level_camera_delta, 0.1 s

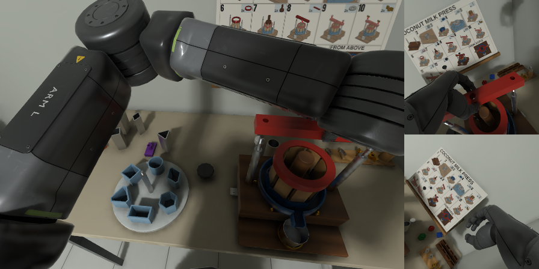R 486 75 347, -8 97 24, -29 -26 92, 12, tips 14 33 124, 24 60 126, 6 61 125, -10 40 66, -21 39 60. L 229 270 261, 29 95 16, -11 19 -97, 28, tips 14 -24 124, 23 -67 126, 7 -67 125, -10 -43 56, -22 -42 50. Base. Head 18 43. Camera 577, -2 74 67, 100 3 0

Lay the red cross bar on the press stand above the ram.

R500500500500500500500t500500500m500500500l500500500 L500509497500500500485t504467487i498519494m499515494r500500500l500500500 B500500500 E500500
